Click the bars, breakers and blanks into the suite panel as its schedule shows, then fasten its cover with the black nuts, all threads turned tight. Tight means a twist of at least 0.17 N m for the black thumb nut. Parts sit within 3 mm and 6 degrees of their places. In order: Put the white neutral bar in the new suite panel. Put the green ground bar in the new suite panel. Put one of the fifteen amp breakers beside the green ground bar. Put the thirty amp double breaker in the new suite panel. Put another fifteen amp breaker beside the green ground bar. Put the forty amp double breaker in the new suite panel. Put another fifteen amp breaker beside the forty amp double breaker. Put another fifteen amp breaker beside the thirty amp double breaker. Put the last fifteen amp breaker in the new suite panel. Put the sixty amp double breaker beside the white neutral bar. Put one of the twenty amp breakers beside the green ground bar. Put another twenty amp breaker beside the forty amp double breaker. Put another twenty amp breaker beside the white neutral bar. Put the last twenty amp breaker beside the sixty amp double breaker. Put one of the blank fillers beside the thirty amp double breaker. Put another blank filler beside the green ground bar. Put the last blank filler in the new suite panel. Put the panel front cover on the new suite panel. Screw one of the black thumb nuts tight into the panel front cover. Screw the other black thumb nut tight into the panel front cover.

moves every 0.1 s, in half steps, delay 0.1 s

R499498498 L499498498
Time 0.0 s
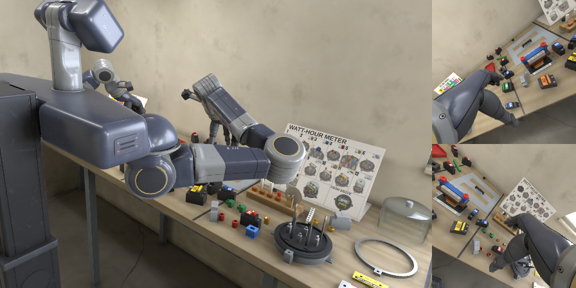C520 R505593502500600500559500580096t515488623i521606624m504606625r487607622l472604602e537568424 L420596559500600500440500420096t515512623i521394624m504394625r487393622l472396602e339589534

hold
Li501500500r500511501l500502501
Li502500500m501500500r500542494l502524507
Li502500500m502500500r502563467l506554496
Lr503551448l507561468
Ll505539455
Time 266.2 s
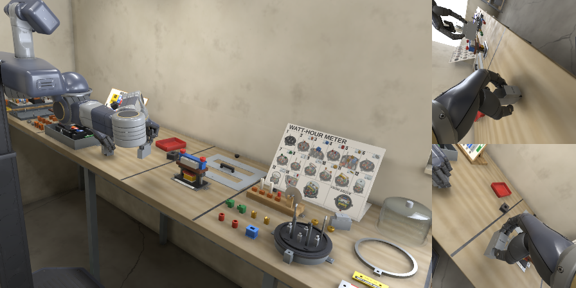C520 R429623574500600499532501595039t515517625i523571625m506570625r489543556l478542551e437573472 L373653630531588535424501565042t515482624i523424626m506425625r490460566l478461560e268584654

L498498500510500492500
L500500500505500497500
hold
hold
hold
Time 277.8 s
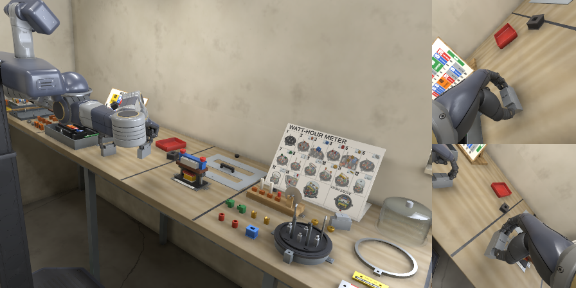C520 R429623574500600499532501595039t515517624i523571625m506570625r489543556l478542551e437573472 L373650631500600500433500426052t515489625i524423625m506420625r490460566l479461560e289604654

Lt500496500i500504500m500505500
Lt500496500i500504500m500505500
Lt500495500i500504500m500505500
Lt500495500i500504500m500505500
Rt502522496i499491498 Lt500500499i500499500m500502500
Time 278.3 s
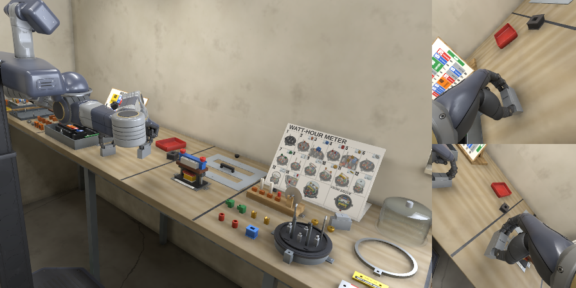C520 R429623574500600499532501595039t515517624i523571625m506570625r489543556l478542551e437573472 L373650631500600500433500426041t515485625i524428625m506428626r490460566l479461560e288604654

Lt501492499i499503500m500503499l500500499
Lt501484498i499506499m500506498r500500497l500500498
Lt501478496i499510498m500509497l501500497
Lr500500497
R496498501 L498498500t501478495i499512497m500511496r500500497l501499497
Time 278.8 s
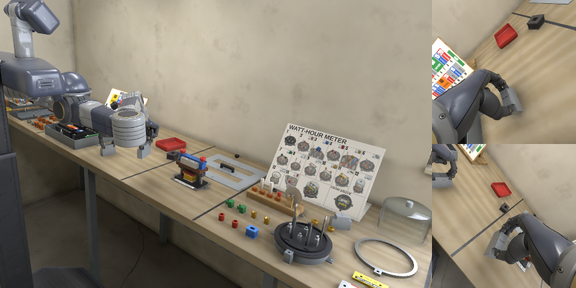C520 R429623574500600499532501595039t515517624i523571625m506570625r489543556l478542551e437573472 L373650631500600500433500426039t515483624i524429625m506428625r490460563l479461557e288604654

R488498507 L498488500
R475498518500502500500 L496476501r500500497l500500498
R445500546500506500500 L480464513r500499497l500500498
R416500571500508500500 L462454529
R400498586500510498500e572478696 L435452552500498500500r500499498l500499498e409462493
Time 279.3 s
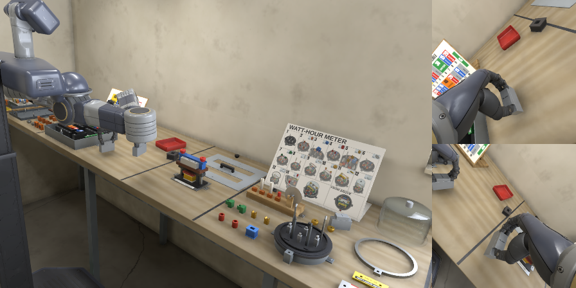C520 R421623581500600499535501594039t515517624i523571625m506570625r489543556l478542551e444572481 L370643633500600500433500426038t515483624i524429625m507429625r490460559l479460554e287602655

R397498589500512498500e544476716 L414454569e374456474
R395498589500510500500e510484719 L402456578r500499498l500499498e356458451
R391498588500510500500e475490712 L397454581e359462429
R389498589500510500500e445492701 L392454584e372468412
R385498595502512500500e418496685 L386452593500498500500r499499499l500499500e388470403
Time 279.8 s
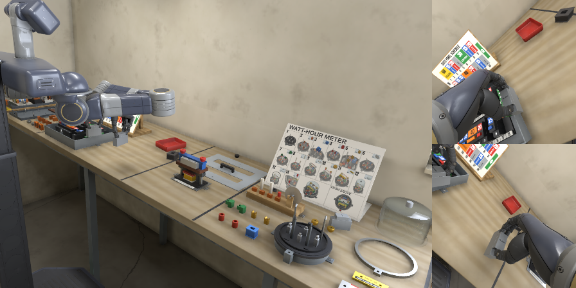C520 R393623606500600499544501590039t515517624i523571625m506570625r489543556l478542551e451568537 L346631653500600500433500426038t515483624i524429625m507429625r490459557l478459551e254592645

R380500599502512500500e398502664 L380456597e413476406
R377504601502510500500e383506642 L378468597500498500500e438488418
R377506601500510500500e373508616 L378480597e461500434
R380508599502512500500e366512596 L381492596e475508452
R380510597502512500500e361514576 L381502596e487514470
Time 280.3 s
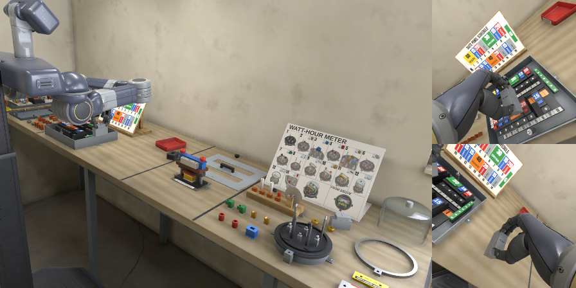C520 R361624634501600498554501584039t515517624i523571625m506570625r489543556l478542551e423568580 L313623680501600499435500424038t515483624i524429625m507429625r489458556l478458551e232587621

R385510597502510500500e357514559 L381506596501498502500e497512489
R395510589502508500500e362514539 L381508596e503504505
R414510571502506500500e379514523 L381508596e511504521
R437508552502506500500e407512509 L381508596e518502534
R463504530 L386508593502498500500e525492548
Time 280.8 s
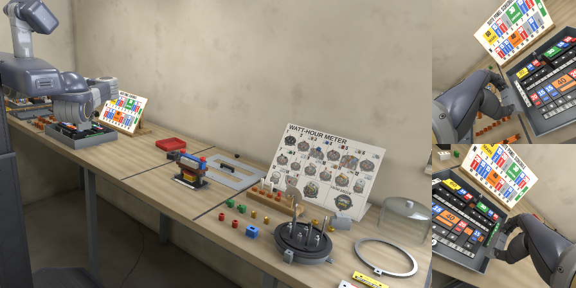C520 R333627657501600498562501578039t515517624i523571625m506570625r489543556l478542551e385571594 L280625708501600499435500424038t515483624i524429625m507429625r489458556l478458551e231589619

R484502513 L396506583
L415504567
R500500498 L438504548t503478496r500499500
R500500498501500502500 L464504528
R501498496 L482500512
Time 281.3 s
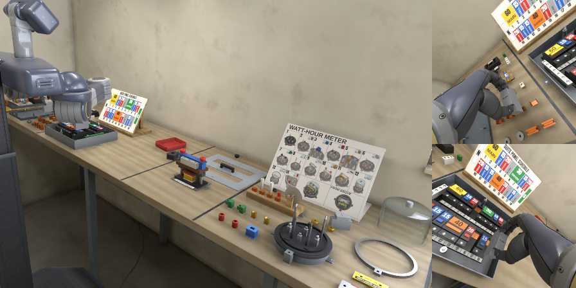C520 R329628661500600499563500578039t515517624i523571625m506570625r489543556l478542551e377573594 L257627727501600500436500423038t515483624i524429625m507429625r490457556l478458551e239587632

hold
hold
L501498496
hold
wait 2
Lt501478496i499511498
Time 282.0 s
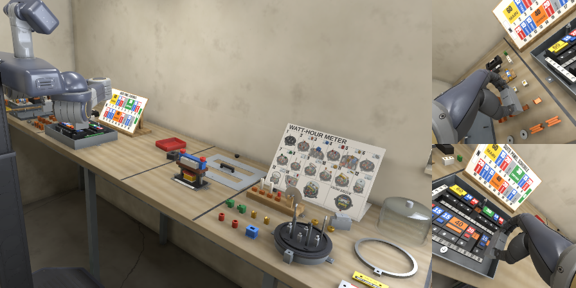C520 R330628661500600499563501578039t515517624i523571625m506570625r489543556l478542551e378573594 L255627728500600500436500423038t516483624i524429625m507429625r490457556l478458551e241586633

hold
R503498495 L503496495
R504498493
hold
R501498496
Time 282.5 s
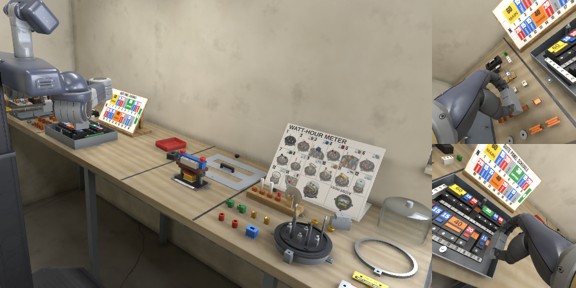C520 R330628660500600499563501578039t515517624i523571625m506570625r489543556l478542551e378573594 L256627728500600500436500423038t516483625i524429626m507429625r490457556l478458551e240586633

hold
L501496496
hold
hold
L501498496
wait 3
R500502498500498500500
R500506500
R500514500502498500500
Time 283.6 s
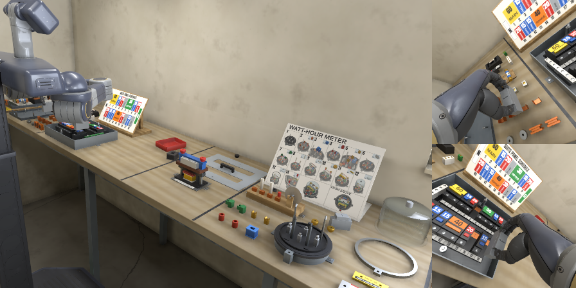C520 R330628660500600499562501578039t515517624i523571625m506570625r489543556l478542551e379573594 L256627728500600500436500423038t515483625i524429626m507429625r490457556l478458551e240586633

R500520498
R500526498
R500532498
R501538496
R501540496
